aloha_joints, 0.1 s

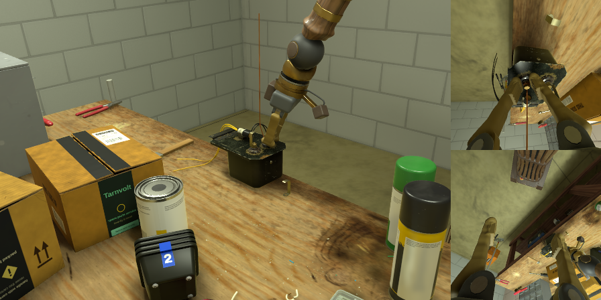R joints 130 10 80 98 128 84 -99, 363 21 379, 0 0 -100, 0 100 0, 100. L joints 123 19 7 95 -58 -11 36, 561 298 100, 35 -3 -94, 7 100 0, 14. Torso joints 459. Camera 322 1119 468, 36 -83 -42, -93 -37 -6
[2.139, 0.329, 0.130, 1.656, -1.005, -0.194, 0.636, 0.14, 2.269, 0.182, 1.388, 1.702, 2.232, 1.465, -1.723, 1.00, 0.459]

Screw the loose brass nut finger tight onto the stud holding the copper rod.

[2.136, 0.367, 0.157, 1.650, -1.030, -0.216, 0.593, 0.08, 2.269, 0.179, 1.389, 1.700, 2.232, 1.465, -1.723, 1.00, 0.459]
